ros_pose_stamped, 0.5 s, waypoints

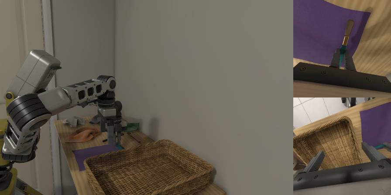R 362 -293 215, 0 0 -100, 0 100 0, 110. L 482 -47 48, 2 -14 -99, 100 8 0, 13. Base. Camera 181 -1028 532, 43 88 -21, 90 -43 4
right_pose: {position: {x: 0.3623, y: -0.2925, z: 0.2153}, orientation: {x: 0.001, y: 1.000, z: 0.000, w: 0.000}}
right_gripper: {position: 0.1100}
left_pose: {position: {x: 0.4823, y: -0.0466, z: 0.0476}, orientation: {x: 0.676, y: 0.733, z: -0.047, w: 0.054}}
left_gripper: {position: 0.0131}
base: {forward: 0.0000, left: 0.0000, turn_left: 0.000}

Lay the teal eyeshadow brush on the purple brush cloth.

right_pose: {position: {x: 0.3625, y: -0.2924, z: 0.2154}, orientation: {x: 0.001, y: 1.000, z: 0.000, w: 0.000}}
left_pose: {position: {x: 0.4399, y: -0.0497, z: 0.0236}, orientation: {x: 0.684, y: 0.726, z: -0.048, w: 0.053}}
left_gripper: {position: 0.0085}
